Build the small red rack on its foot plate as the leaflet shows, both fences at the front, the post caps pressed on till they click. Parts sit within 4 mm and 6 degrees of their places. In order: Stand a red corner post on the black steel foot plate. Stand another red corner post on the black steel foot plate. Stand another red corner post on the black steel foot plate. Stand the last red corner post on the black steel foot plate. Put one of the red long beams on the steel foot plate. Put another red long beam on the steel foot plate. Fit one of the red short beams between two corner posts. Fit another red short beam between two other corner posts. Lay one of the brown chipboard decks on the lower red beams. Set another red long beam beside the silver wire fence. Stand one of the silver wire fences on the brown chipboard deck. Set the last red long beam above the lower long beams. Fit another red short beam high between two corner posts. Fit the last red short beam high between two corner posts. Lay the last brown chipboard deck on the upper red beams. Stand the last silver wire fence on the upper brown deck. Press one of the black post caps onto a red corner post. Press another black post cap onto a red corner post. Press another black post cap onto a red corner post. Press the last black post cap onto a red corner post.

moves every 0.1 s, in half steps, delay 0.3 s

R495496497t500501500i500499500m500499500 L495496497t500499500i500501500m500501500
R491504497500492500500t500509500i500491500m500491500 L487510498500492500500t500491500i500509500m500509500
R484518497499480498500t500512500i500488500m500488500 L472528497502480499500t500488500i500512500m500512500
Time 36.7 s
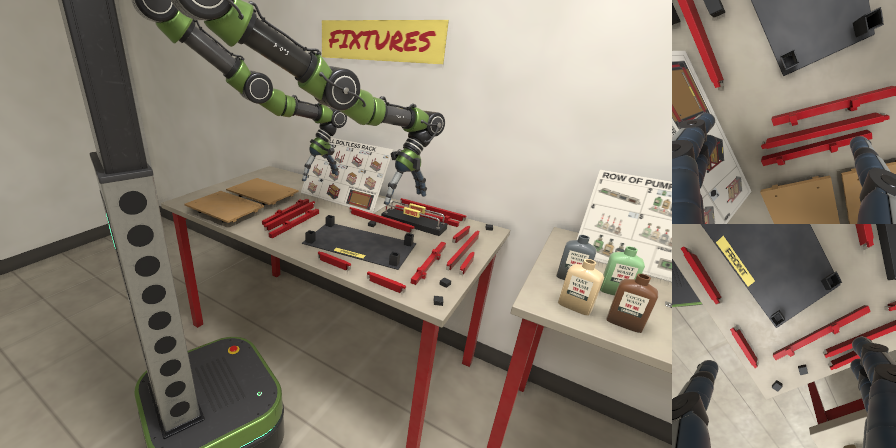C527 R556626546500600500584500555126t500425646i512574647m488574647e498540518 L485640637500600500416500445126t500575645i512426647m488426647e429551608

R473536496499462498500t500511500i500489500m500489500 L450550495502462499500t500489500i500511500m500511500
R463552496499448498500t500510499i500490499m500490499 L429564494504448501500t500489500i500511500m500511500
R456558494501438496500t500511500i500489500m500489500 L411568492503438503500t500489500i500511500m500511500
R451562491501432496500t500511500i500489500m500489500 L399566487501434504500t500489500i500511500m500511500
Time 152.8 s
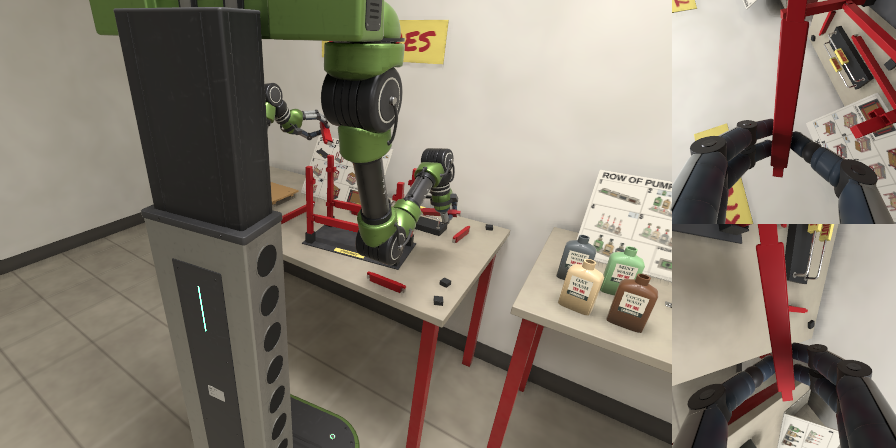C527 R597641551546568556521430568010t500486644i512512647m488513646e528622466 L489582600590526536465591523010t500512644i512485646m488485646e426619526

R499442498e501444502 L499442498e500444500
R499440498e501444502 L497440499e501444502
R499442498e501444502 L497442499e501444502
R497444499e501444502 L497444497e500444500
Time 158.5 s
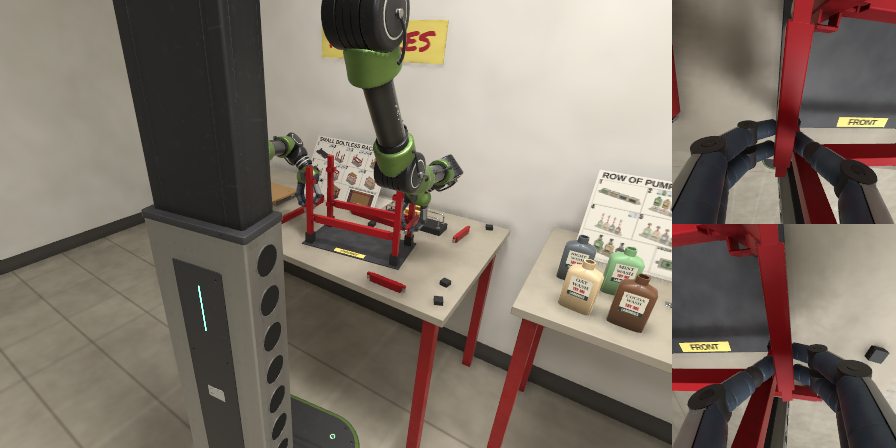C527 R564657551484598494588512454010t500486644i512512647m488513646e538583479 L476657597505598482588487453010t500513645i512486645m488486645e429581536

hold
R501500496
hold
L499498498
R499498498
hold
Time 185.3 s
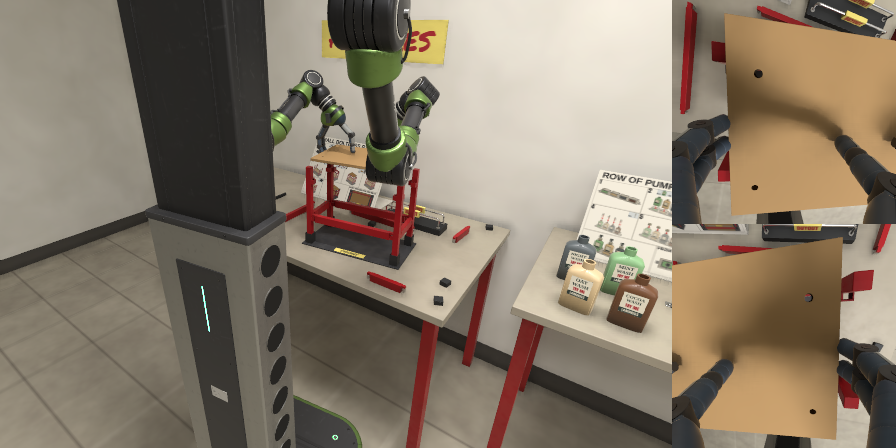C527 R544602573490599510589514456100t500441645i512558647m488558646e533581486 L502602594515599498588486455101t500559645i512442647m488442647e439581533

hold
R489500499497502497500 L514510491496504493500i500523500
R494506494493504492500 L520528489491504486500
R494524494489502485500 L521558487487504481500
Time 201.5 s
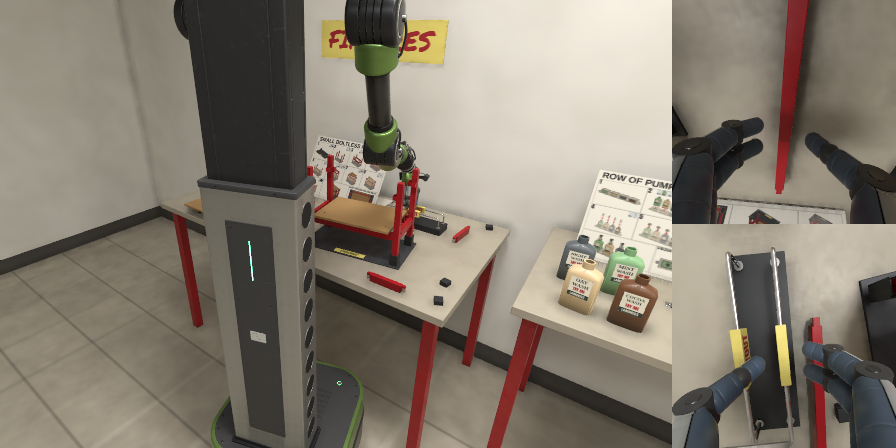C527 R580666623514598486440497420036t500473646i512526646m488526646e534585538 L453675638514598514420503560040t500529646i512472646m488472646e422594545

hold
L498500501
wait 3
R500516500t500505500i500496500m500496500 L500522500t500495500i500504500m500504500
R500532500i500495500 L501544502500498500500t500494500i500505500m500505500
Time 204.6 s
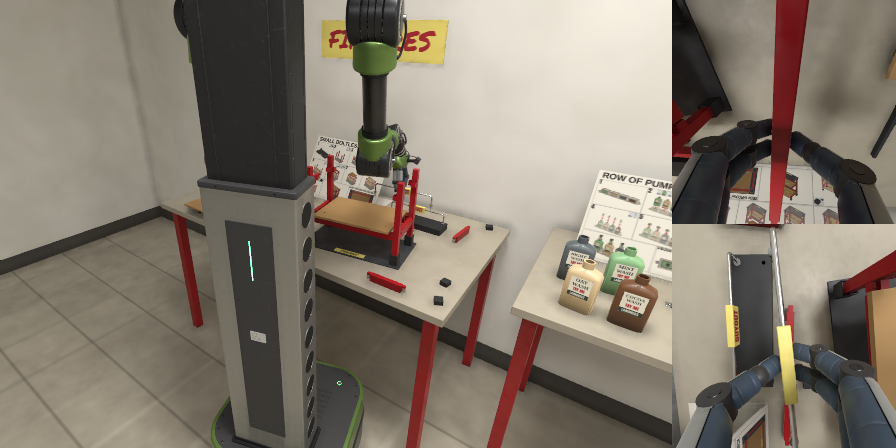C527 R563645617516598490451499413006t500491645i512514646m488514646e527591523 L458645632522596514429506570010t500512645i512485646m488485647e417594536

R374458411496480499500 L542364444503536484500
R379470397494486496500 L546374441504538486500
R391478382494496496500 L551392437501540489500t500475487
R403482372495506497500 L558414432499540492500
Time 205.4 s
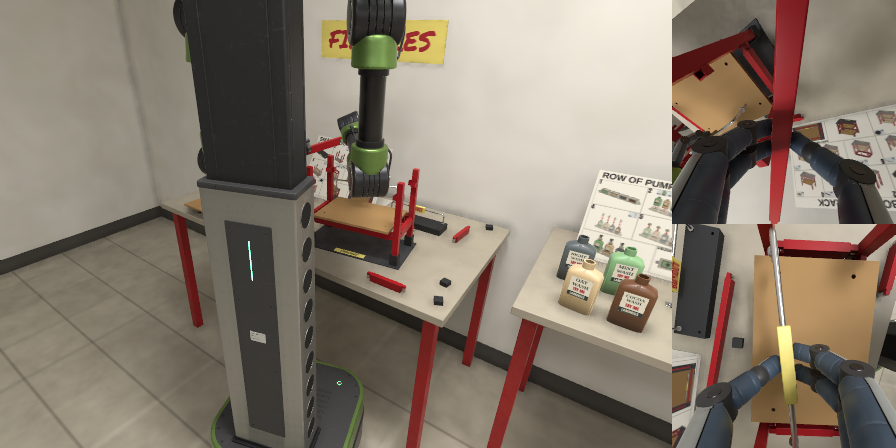C527 R526632587519598490464498407006t500491645i512514646m488514646e522594493 L473607614538592504464511593010t500512645i512485646m488485647e415594532

R467546431497514503500 L545516458495526504500
R482552464t500525486i500476489m500478489 L524508477
R493538485
L501500496
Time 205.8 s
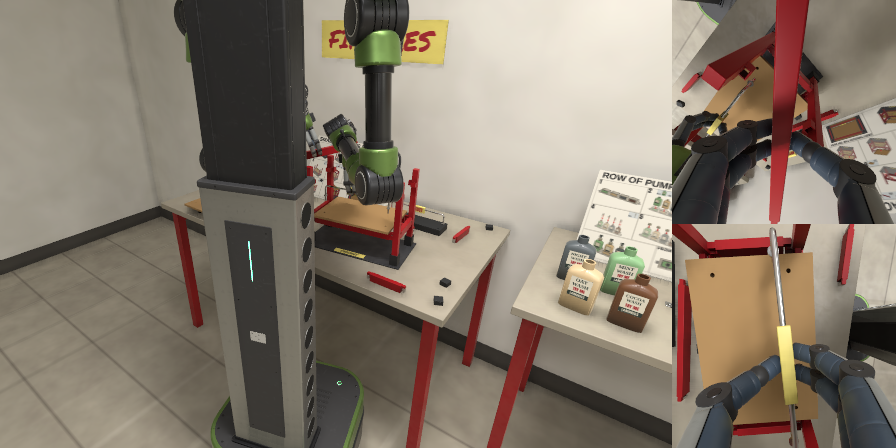C527 R517634569516598488454496411006t500491645i512514646m488514646e528592480 L484608603536593493484514598010t500512645i512485646m488485647e416595534

hold
R499502496 Li500523489
hold
hold
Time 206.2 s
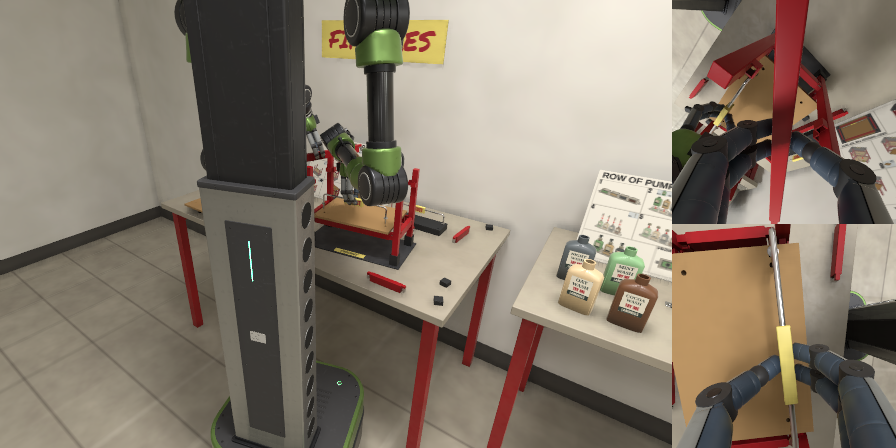C527 R517639568515598486453495412006t500491645i512513646m488514646e529592479 L485608602535593492486514598010t500512645i512485646m488485647e416594534

hold
hold
R499502503497500499500
R500504506
R501506510495502497500
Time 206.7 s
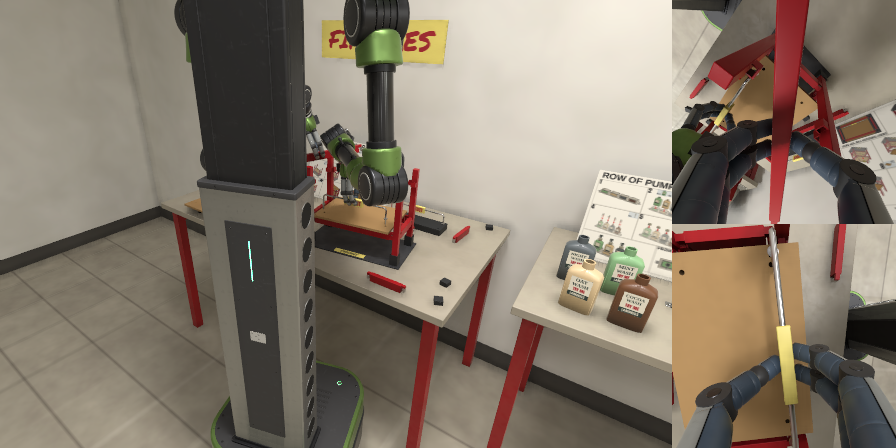C527 R517640568515598486453495412006t500491645i512513646m488514646e529592479 L485608602535593492486514598010t500512645i512485646m488485647e416595534

R501508508
R499512504
R500514500
R499514498 Lt500476487m500524488
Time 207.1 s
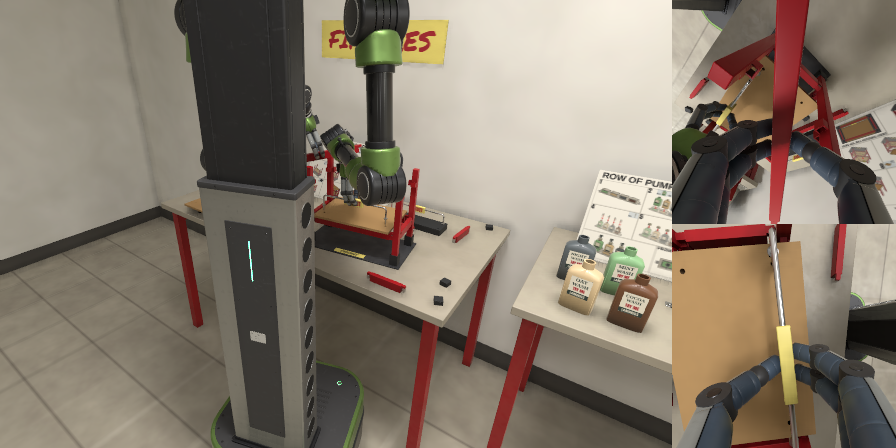C527 R517641569516597484453493412006t500491645i512513646m488514646e528592481 L485608602535593492486514598010t500512645i512485646m488485647e416595534

R499514498
R499514498
R499514498
R499514498
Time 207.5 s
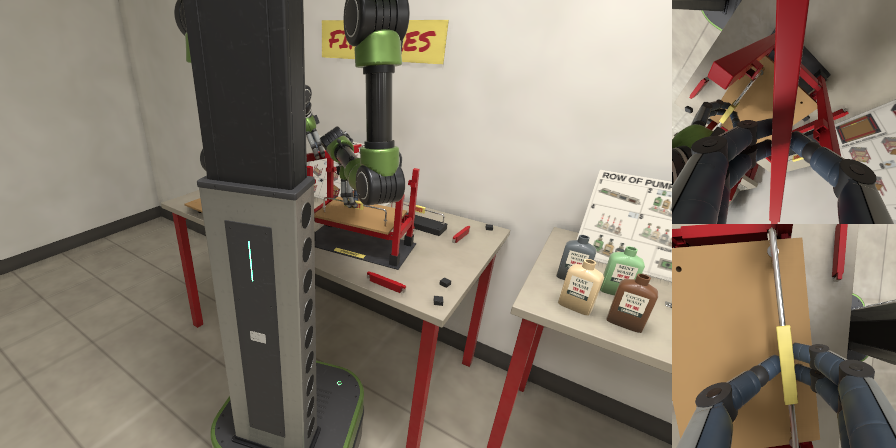C527 R517643569516597484452493412006t500491645i512513646m488514646e527593482 L485608602535593492486514598010t500512645i512485646m488485646e416595534

R499514498
R499514498
R499514498
R499514498
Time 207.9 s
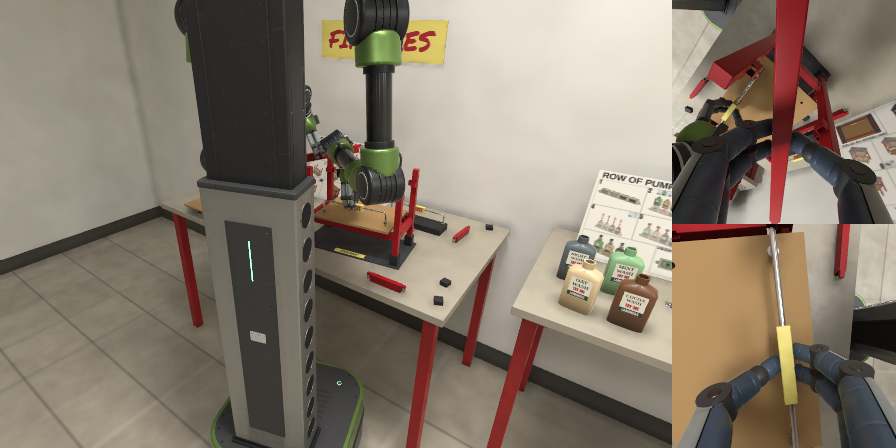C527 R517646569516597484452493412006t500491645i512513646m488514646e527593482 L485608602535593492486514598010t500512645i512485646m488485646e416595534

R499510498t500524487m500477488
hold
hold
R499498498
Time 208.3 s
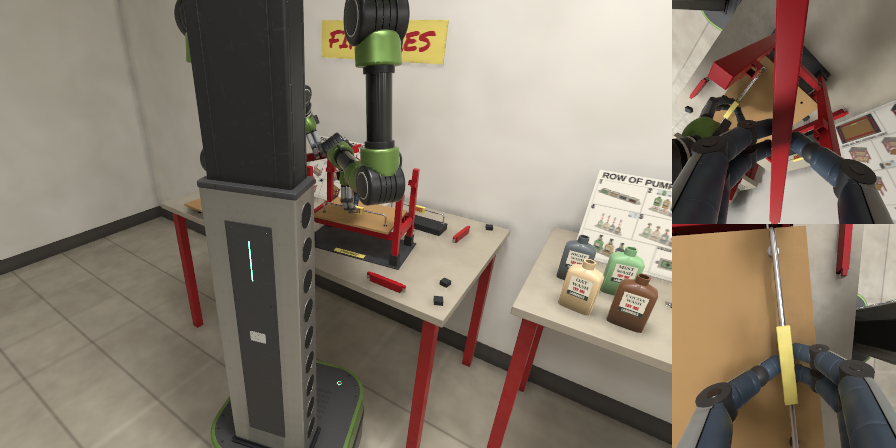C527 R517648569516597484452493412005t500491645i512513646m488513646e527593482 L485608602535593492486514598010t500512645i512485646m488485646e416594534

hold
hold
hold
hold
hold
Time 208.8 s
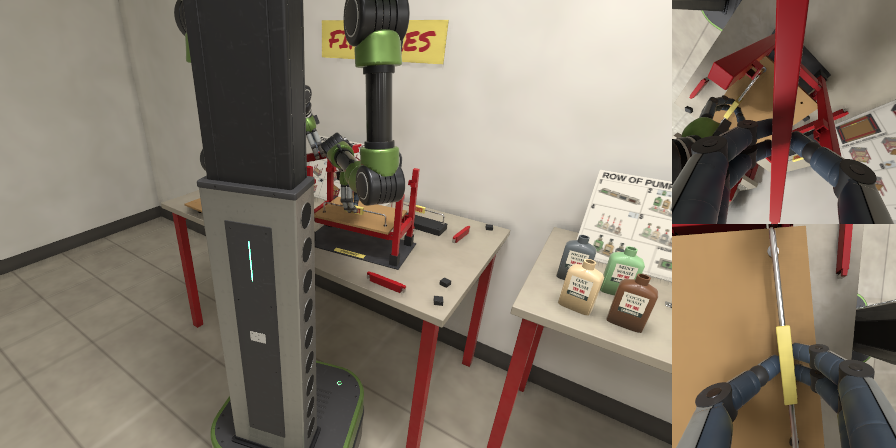C527 R517647569516597484452493412005t500491645i512513646m488513646e527593482 L485609602535593492486514598010t500512645i512485646m488485646e416595534

Lt500476488i500524488
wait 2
R499502498t500515493i500486494m500486494
R499506498t500503499i500497499m500497499
Rt500499500i500501500m500501500
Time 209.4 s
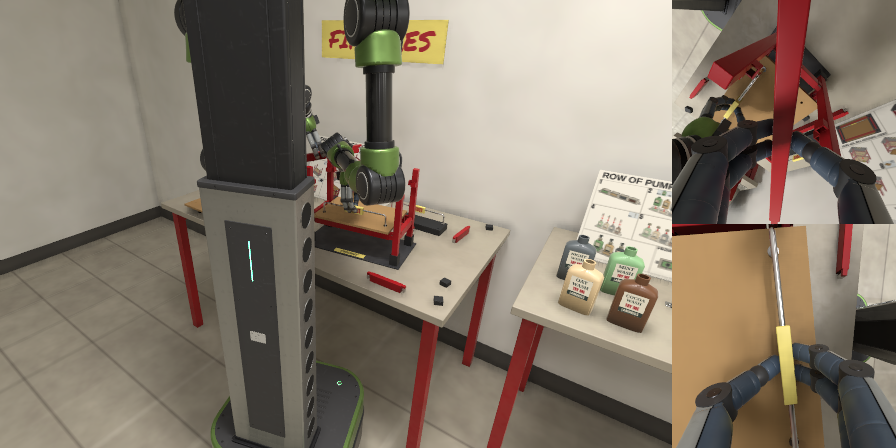C527 R517647569516597484452493412006t500491645i512513646m488513646e527593482 L485608602535593492486514598010t500512645i512485646m488485646e416595534

Rt500497500i500502500m500502500
R499504498t500497500i500503500m500503500
R499498498t500492500i500506500m500506500
R499482498t500483500i500514500m500514500
R499462498t500485500i500510500m500511500
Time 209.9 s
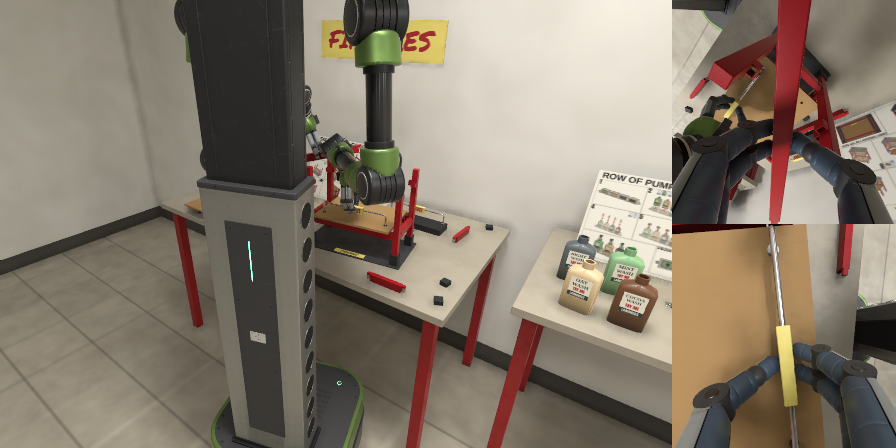C527 R517648569516597484452493412012t500487645i512516647m488516646e527593482 L485609602535593492486514598010t500512645i512486646m488486646e416595534

R499434496i500507500m500507500
R506416500 L495494491503500501500
R548428511501504508500 L476476459513496513500
R595454527502508518500 L457458420527494525500
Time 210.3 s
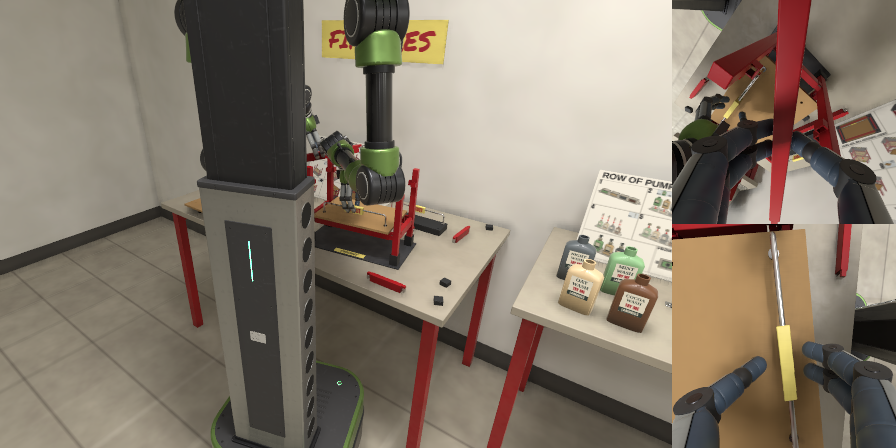C527 R517643569516597484452493412038t500472645i512527647m488528646e527593482 L485608602535593492486514598010t500512645i512486646m488486646e416595534

R628484548502512525500 L453456378533500531500
R633502570502512527500 L462472354534510533500
R609514588501508521500 L483504346527522529500
R581522604499506515500 L503538349519534525500
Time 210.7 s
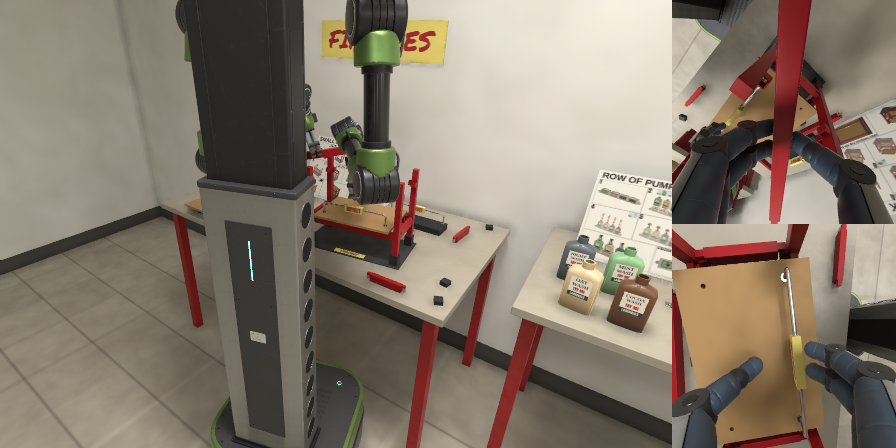C527 R528635573508598483450489414040t500471645i512528647m488528646e523593483 L480604593526597503483502599010t500512645i512486646m488486646e410594529

R552526611497504509500 L518570357509542522500
R531528614496504508500 L527590365501548521500
R519530614494504508500 L534596369489554518500
R509532611494504508500 L540590373482558515500
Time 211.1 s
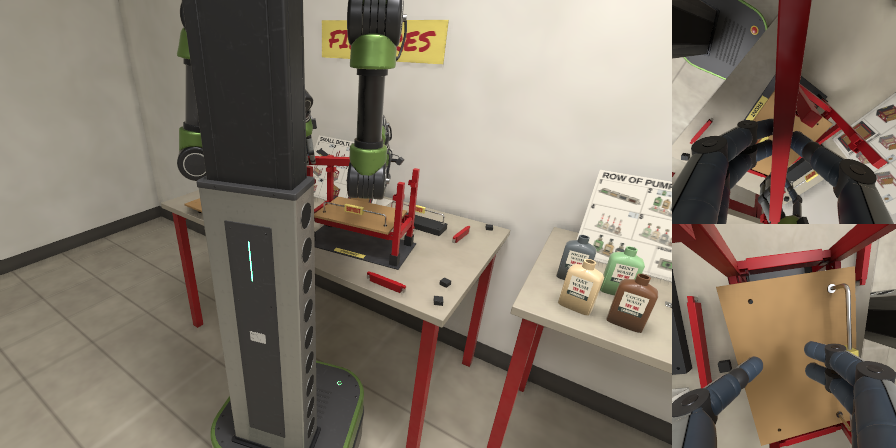C527 R543638588496598482448483416040t500471645i512528647m488528646e521595500 L479608569512598513499487599010t500512645i512486646m488486646e396592530

R502532594496504508500 L539564388477554508500
R497528575499504504500 L535536408477544501500
R498520545 L524514439483528499500
R499510522 L514502466489516497500
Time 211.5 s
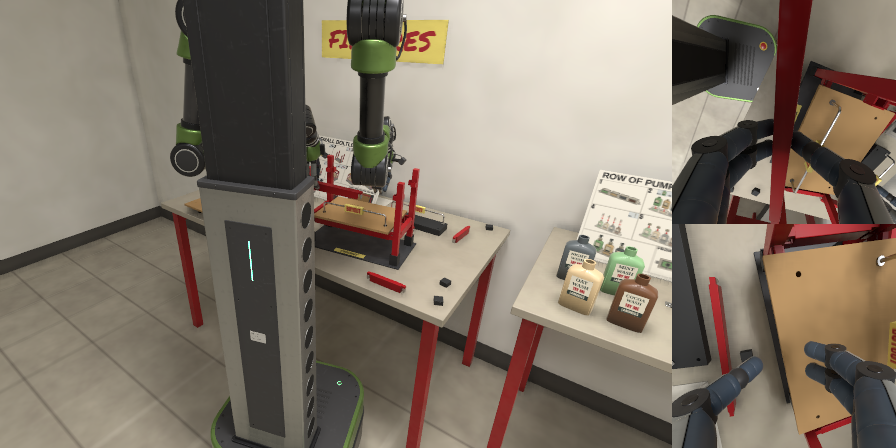C527 R545643606491597479447477418040t500471645i512528647m488528646e525592519 L485622549506600504529494595010t500512645i512486646m488486646e394592535

hold
hold
hold
hold
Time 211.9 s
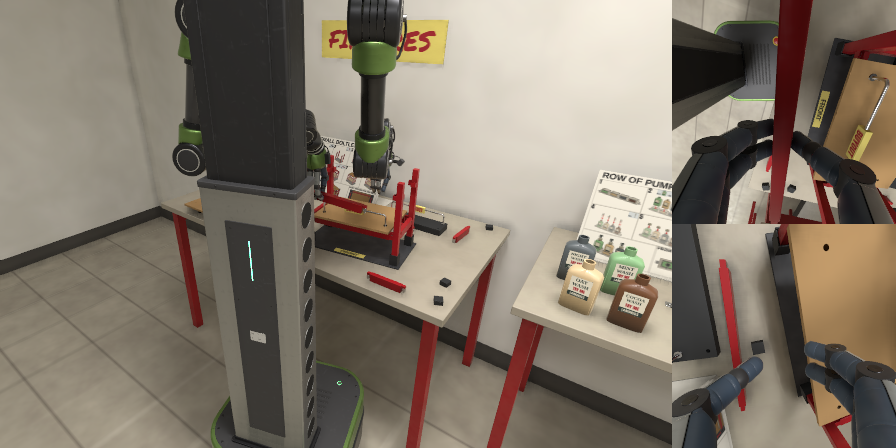C527 R545646612490597479446477419040t500471645i512528647m488528646e526591525 L488624541507600496541501591010t500512645i512486646m488486646e395592536

B504499500
B514496500
B527492501
B536489502
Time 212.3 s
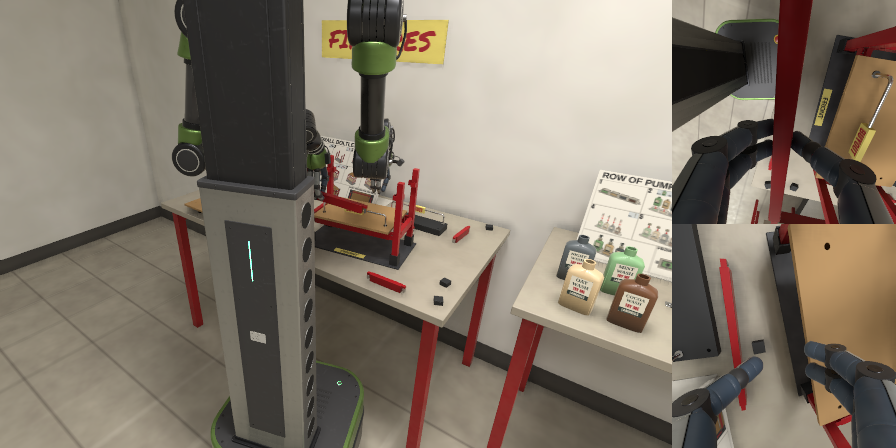C527 R545646613490597479446477419040t500471645i512528647m488528646e526591525 L488623541507600496541501591010t500512645i512486646m488486646e395592536

B536489501
R504504507 Lt500477488m500524487 B527492501
B513496500
hold
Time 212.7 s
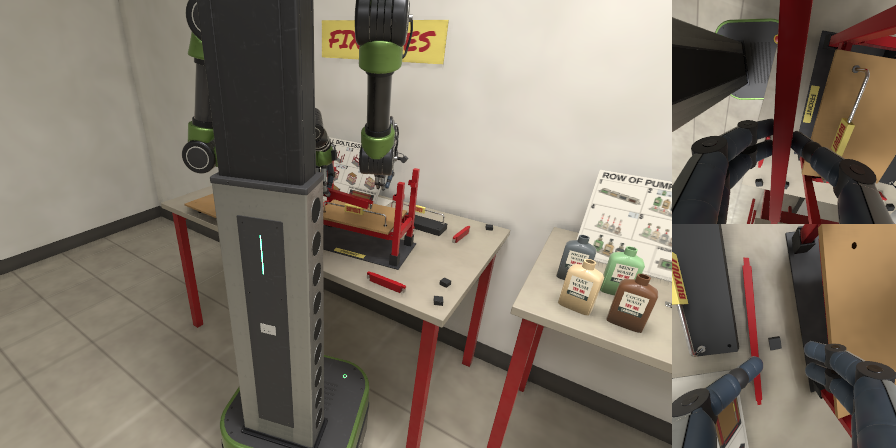C527 R553646625490597479446477419040t500471645i512528647m488528646e534591537 L496624554507600496541501591010t500512645i512486646m488486646e403592548

hold
hold
hold
L506502513
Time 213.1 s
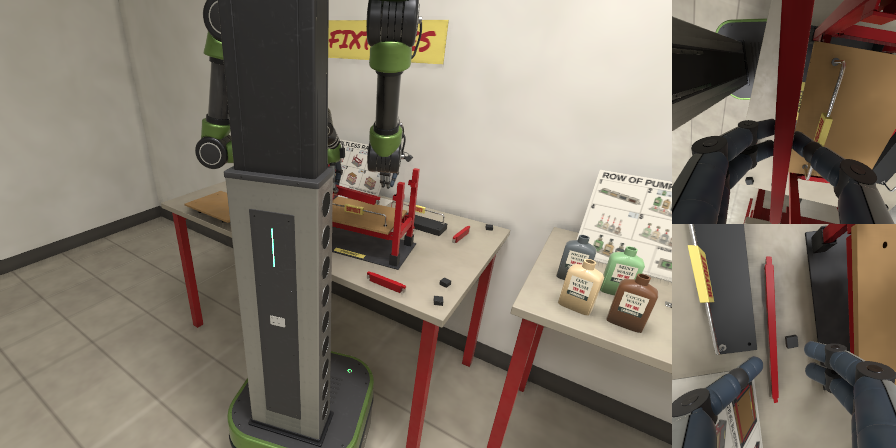C527 R554645627490597479446477419040t500471645i512528647m488528646e536591539 L498623555507600496541501591010t500513645i512486646m488486646e405592551

hold
hold
hold
hold
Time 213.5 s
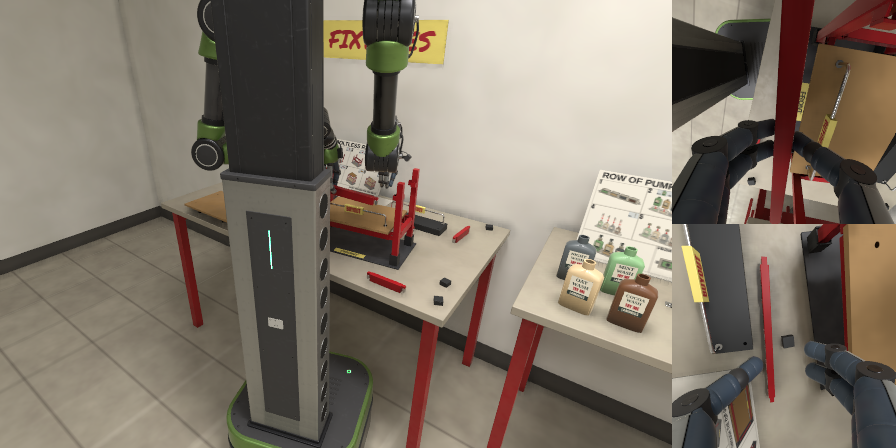C527 R554646628490597479446477419040t500471645i512528647m488528646e536591540 L498624557507600495541501591010t500513645i512486646m488486646e405592550

hold
hold
hold
R488522508505504496500 L493504498
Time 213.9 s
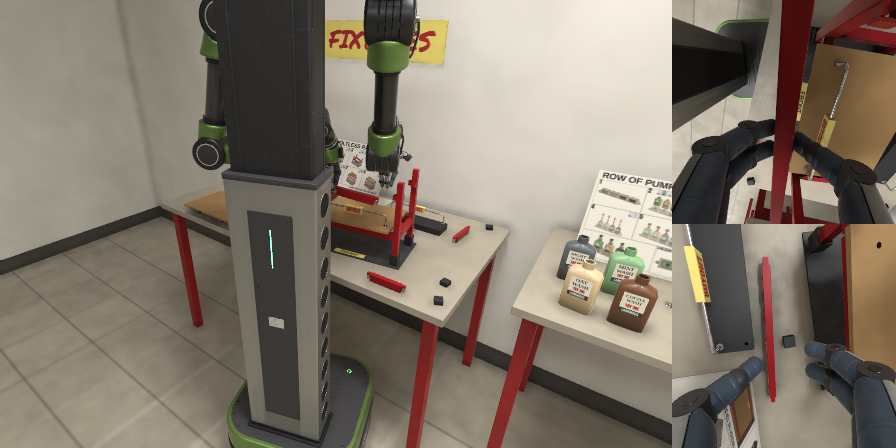C527 R554646627490597479446477419040t500471645i512528647m488528646e536591540 L498624556507600496541501591010t500513645i512486646m488486646e405592550

R472544516513506494500 L484508495501502502500
R452574526522510489500 L472516492503502501500
R443596532527510487500 L465520490503502503500
R447610530525510487500 L466522492
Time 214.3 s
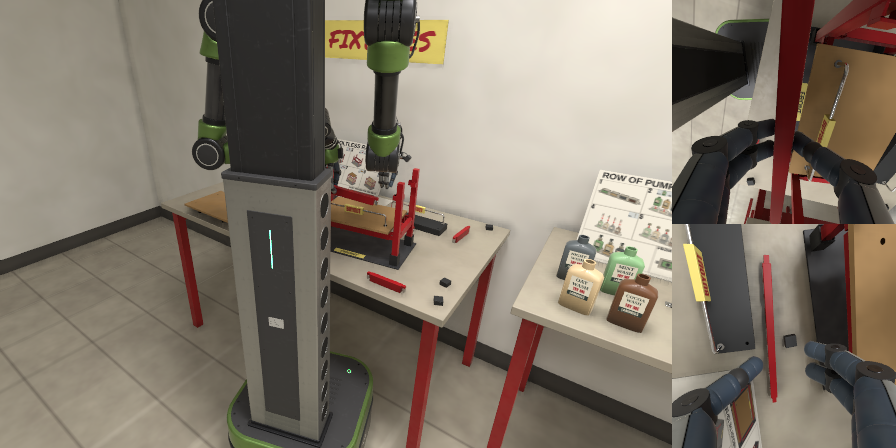C527 R553649629491598481445480419040t500471645i512528647m488528646e535591539 L498624556507600496541501591010t500513645i512486646m488486646e404592551

R458614525520506491500 L471518495501502502500
R474598517513504496500 L482512497
R485576507 L491504497
R494544502
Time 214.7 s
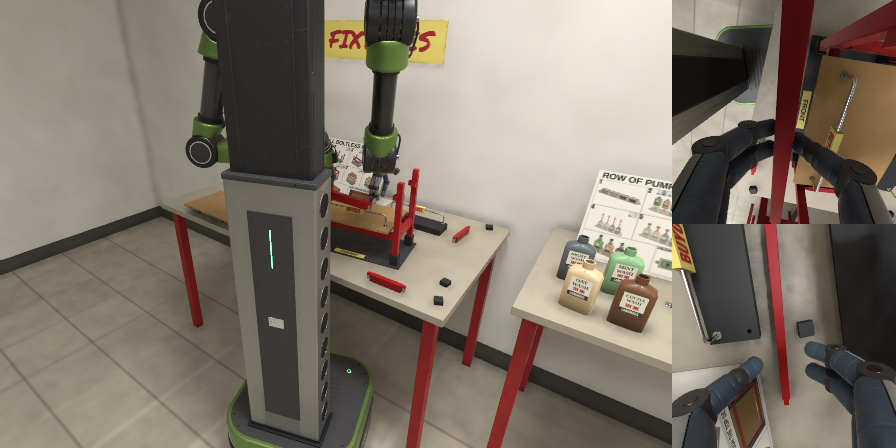C527 R545665634497600494440494421040t500471645i512528647m488528646e532591539 L492628555505600497542501591010t500513645i512486646m488486646e399590552

hold
hold
hold
hold
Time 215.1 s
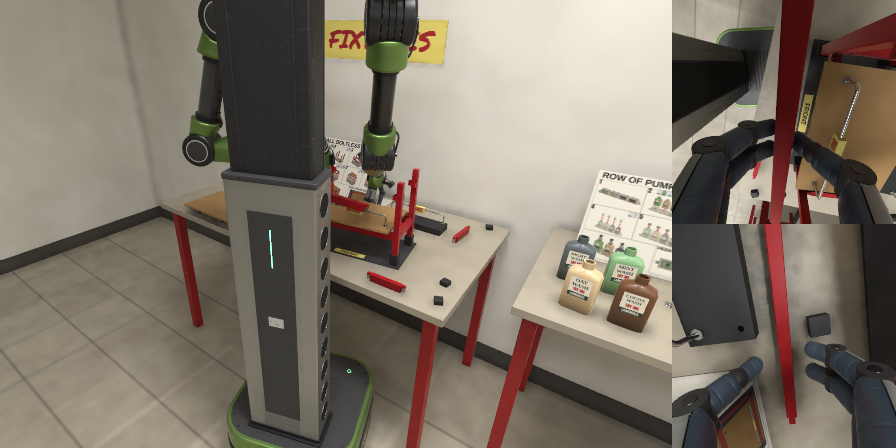C527 R543675635498600497439496421040t500471645i512528647m488528646e532591541 L491628555505600497543501590010t500513645i512486646m488486646e397590552

Lt500476488m500523489
R499512498t500504500i500495500m500496500
R501536496
R500554494t500504500i500495500m500496500
R500562494t500504500i500495500m500496500
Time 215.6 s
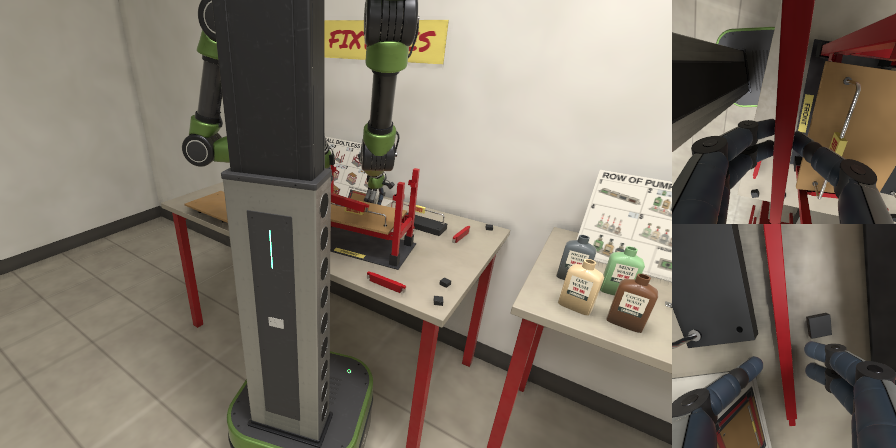C527 R543675635498600497439497421040t500471645i512528647m488528646e532591541 L491628555505600497543501590010t500513645i512486646m488486646e397590552

R499552498502500499500t500504500i500495500m500496500
R499532498t500504500i500495500m500496500
Rt500504500i500495500m500496500
Rt500504500i500495500m500496500
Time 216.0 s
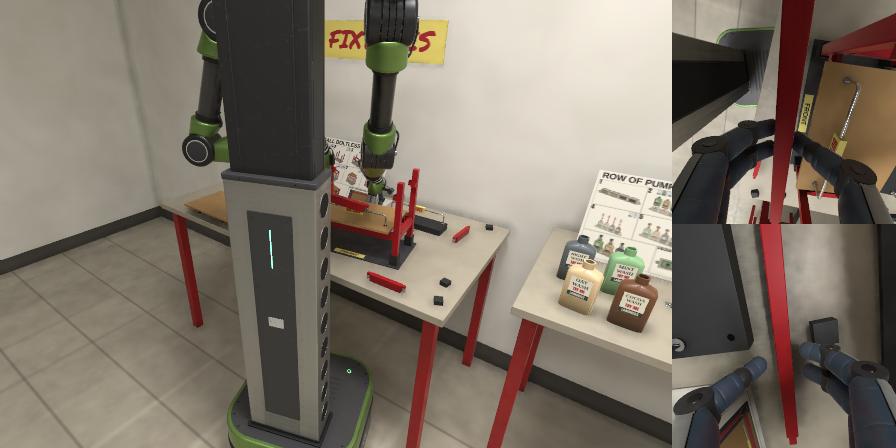C527 R543683635498600497439497421029t500476645i512522647m488523646e532589545 L491628555505600497543501590010t500513645i512486646m488486646e397590552

Rt500504500i500495500m500496500
Rt500504500i500495500m500496500
Rt500504500i500499499m500496500
Rt500504500m500496500
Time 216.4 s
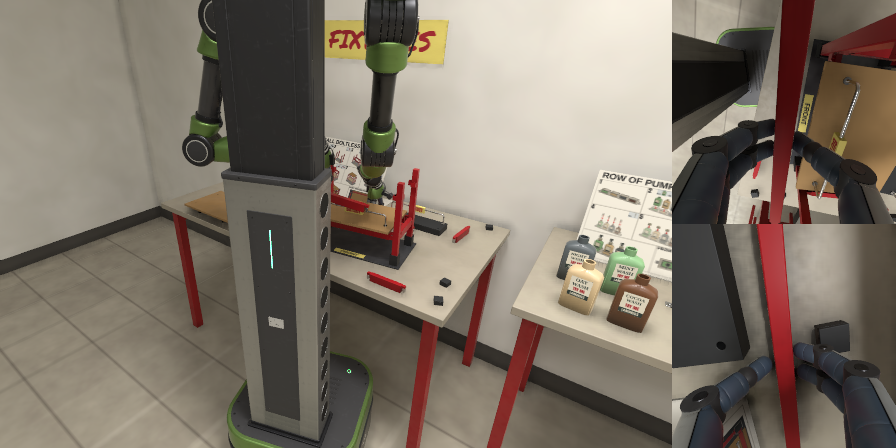C527 R543686635498600498439497421019t500481645i512516647m488518646e532589546 L491628555505600497543501590010t500513645i512486646m488486646e397590552

Rt500499500m500496500
R499494498t500501500i500499500m500499500
R499484498t500511496i500491497m500493497
R499466498t500522490i500483494m500485494
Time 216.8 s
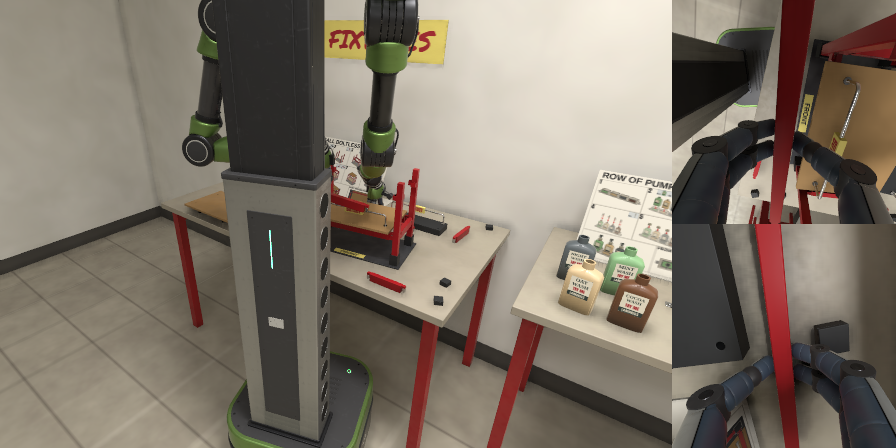C527 R543686635498600498439497421014t500484646i512515646m488515647e532589546 L491628555505600497543501590010t500513645i512486646m488486646e397590552

R499436498t500527485i500479490m500479490
R499400498i500479490
R511380509492500507500i500478490m500479490 L513484494499502496500
R535378529478500518500t500524487 L536460488493504492500
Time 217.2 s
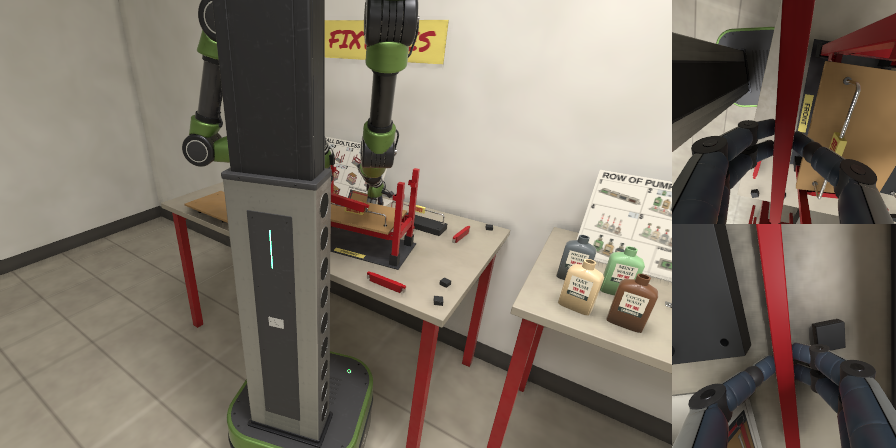C527 R543682635498600498439497421010t500487644i512514646m488514646e532590543 L491628555505600496543501590010t500513645i512486646m488486646e397590552

R556388549464498531500 L558440485489504487500
R571396561456498540500 L571430487487506485500
R569406557458496539500 L576442500489506485500
R557416544467496534500 L577468517490506489500
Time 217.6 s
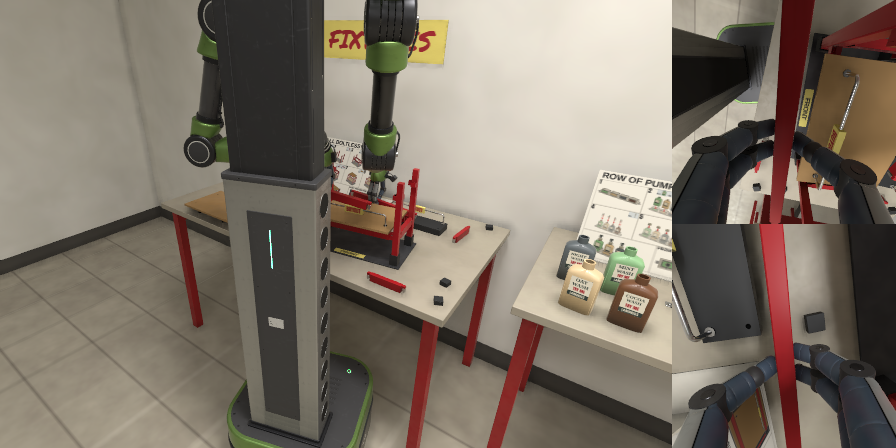C527 R547664638491599489439486422010t500487644i512514646m488514646e534589546 L495624553509599494544502590010t500513645i512486646m488486646e401591551

R538434525476496523500 L566496527
R518458511 L546516531
L525520525499502498500
L509516516
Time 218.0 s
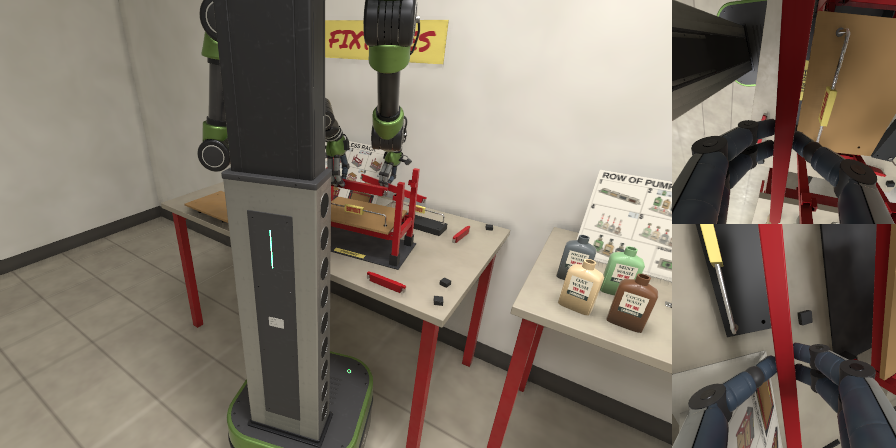C527 R556651646472591470446459426010t500487644i512514646m488514646e543578566 L508618555515598487547505588010t500513645i512486646m488486646e411593549

hold
hold
R500498500500500500500
hold
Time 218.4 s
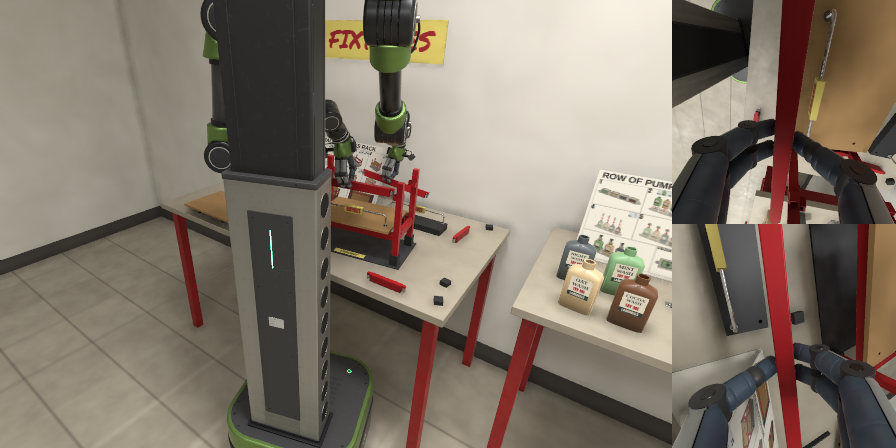C527 R557648646471590467447456427010t500487644i512514646m488514646e544576569 L511620559515598487548505588010t500513645i512486646m488486646e413594548

Rt500523488i500477489m500478490
L498496501502498499500
L497494505504494499500
L499494509506492498500
L501496510504492499500
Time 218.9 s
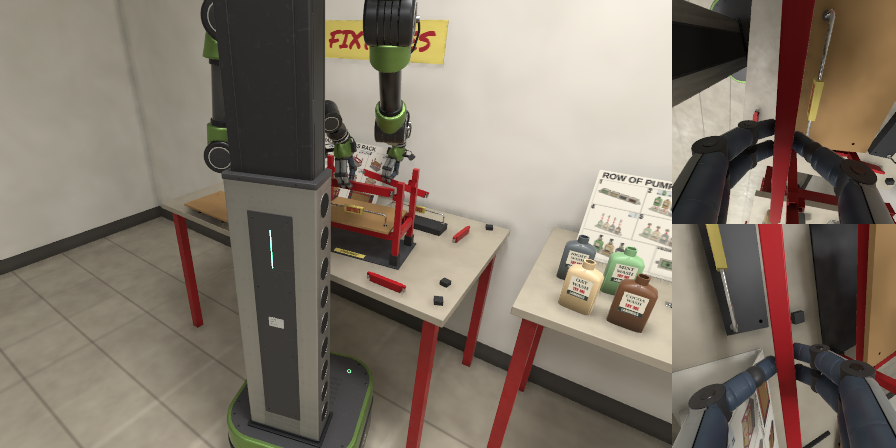C527 R557648646471590467447456427010t500487644i512514646m488514646e544576569 L511621559515598487548505588010t500513645i512486646m488486646e413594548

L504498511503492501500
L506498511501492502500
L508498506500492500500
L511498501
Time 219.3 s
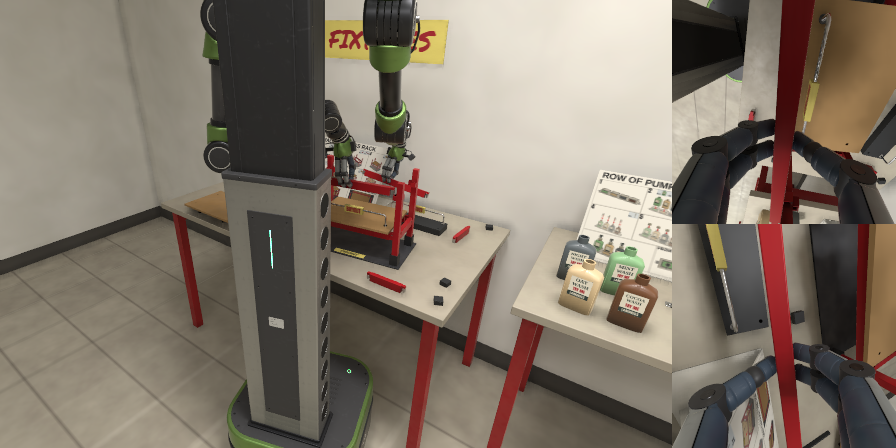C527 R557648646471590467447456427010t500487644i512514646m488514646e544576569 L511620561516598489544502590010t500513645i512486646m488486646e413594548

L513498496
L511498496
L508498499502502499500
L506498504502504499500
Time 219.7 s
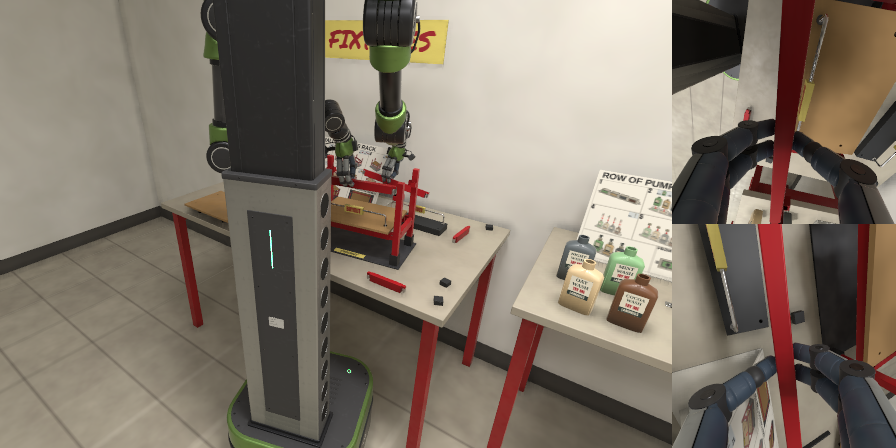C527 R557648646471590467447456427010t500487644i512514646m488514646e544576569 L513620562516598490541503591010t500513645i512486646m488486646e416594548

L507500508501508502500
L508500510501510502500
L506500511501510502500
L503504508501508502500
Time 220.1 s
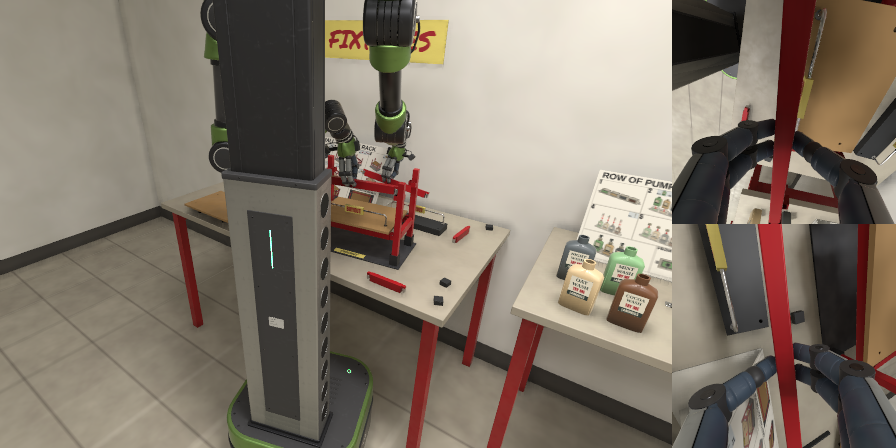C527 R557648646471590467447456427010t500487644i512514646m488514646e544576569 L515620562516598490542502591010t500513645i512486646m488486646e417594548

L499508504503504503500
L498510501503502503500
L496510499
L494510500
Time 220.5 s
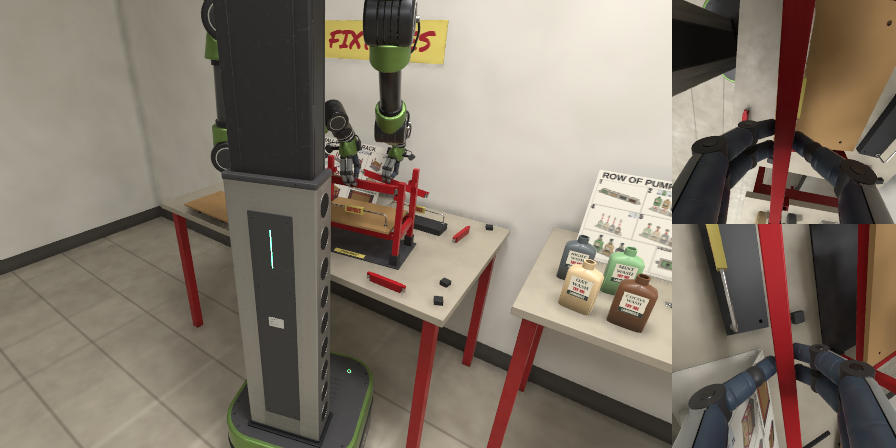C527 R557648646471590467447456427010t500487644i512514646m488514646e544576569 L516621564515598490547503588010t500513645i512486646m488486646e418594548

L492512501500500500500
L494514500499500498500
L497514499
L499514498499500496500
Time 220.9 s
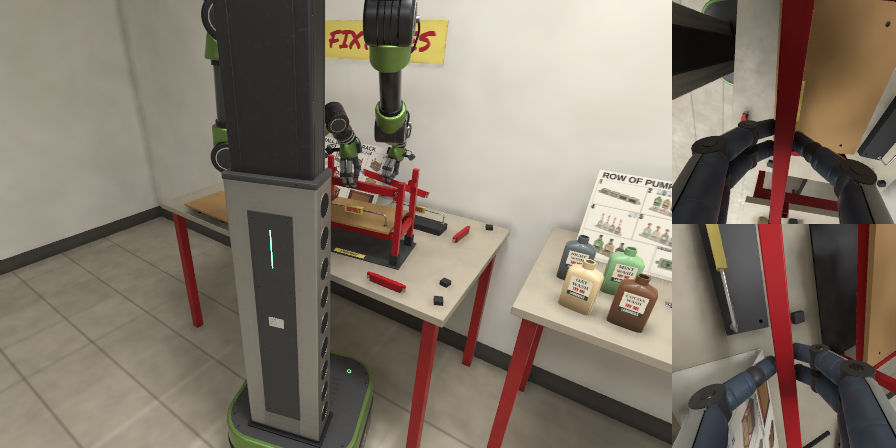C527 R557648646471590467447456427010t500487644i512514646m488514646e544576569 L515623564513599491547502588010t500513645i512486646m488486646e417594548

L499514498
L499512498499500496500
L499508498
hold
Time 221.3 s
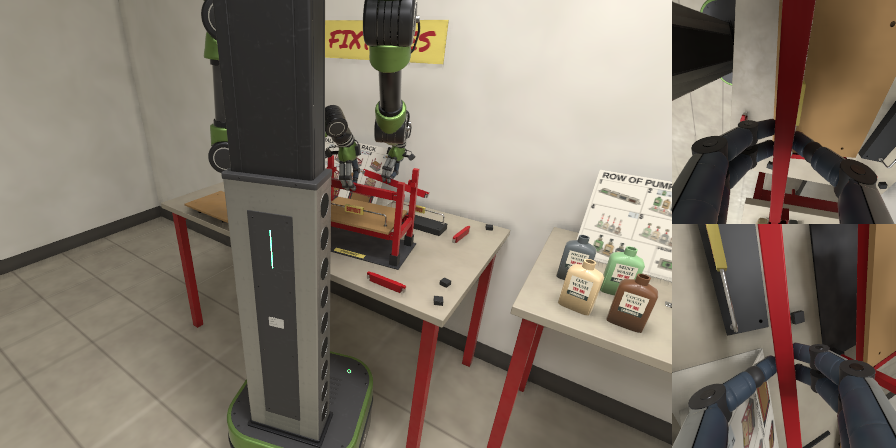C527 R557648646471590467447456427010t500487644i512514646m488514646e544576569 L515625565514598490547502588010t500513645i512486646m488486646e416594547

Rt500522489i500476488m500478489
hold
hold
L499498498
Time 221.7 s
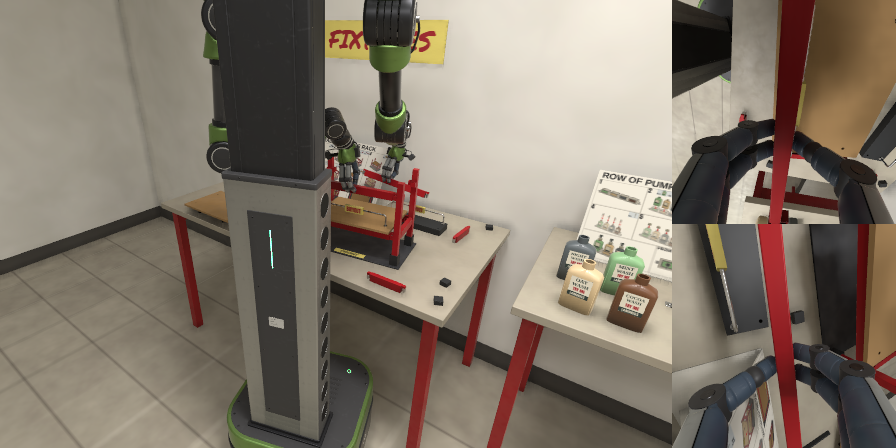C527 R557648646471590467447456427010t500487644i512514646m488514646e544576569 L515626565516598490547502588010t500513645i512486646m488486646e415594547

hold
hold
hold
hold
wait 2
